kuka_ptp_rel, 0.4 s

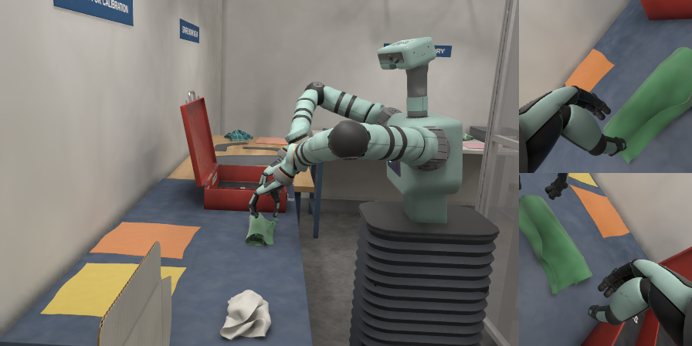R joints 111 48 -108 113 -135 60 -108, 485 -55 96, -7 -2 -100, 96 27 -7, 24, tips 13 21 104, 18 58 105, 3 58 105. L joints 92 64 -92 118 74 -75 108, 500 159 85, -4 1 -100, -100 2 4, 42, tips 13 -12 105, 18 -67 105, 3 -67 106. Torso joints 251. Base. Camera 458 1514 528, 5 -97 -23, -100 -6 4

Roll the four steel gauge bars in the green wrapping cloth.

R: PTP_REL {A1 0.20, A2 0.29, A3 0.13, A4 0.24, A5 0.36, A6 0.07, A7 -0.17}
R: GRIP(24.3)
L: PTP_REL {A1 1.49, A2 -11.93, A3 -0.10, A4 -6.93, A5 0.79, A6 -7.63, A7 11.74}
L: GRIP(59.6)
L: SET_thumb({thumb_x 0.3, thumb_y 10.7, thumb_z 0.0})
L: SET_index({index_x 0.0, index_y -10.6, index_z 0.1})
L: SET_middle({middle_x 0.0, middle_y -11.0, middle_z 0.0})
